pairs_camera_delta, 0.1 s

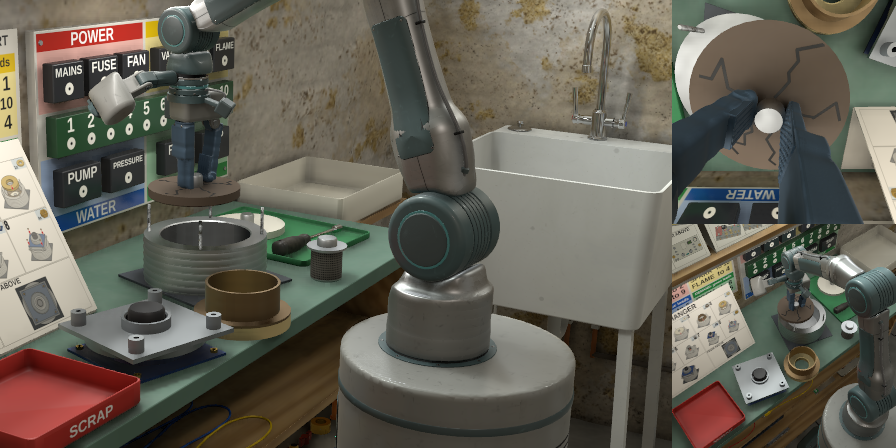R -245 -73 1833, -4 96 28, -69 17 -71, 27. Base. Camera 632, 4 -96 -27

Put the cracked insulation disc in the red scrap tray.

position x=-18 y=+22 z=-57 rotation rx=-0.3 ry=-0.1 rz=+0.1 grip=-26 | base forward=+0 left=+0 turn_left=+0.0
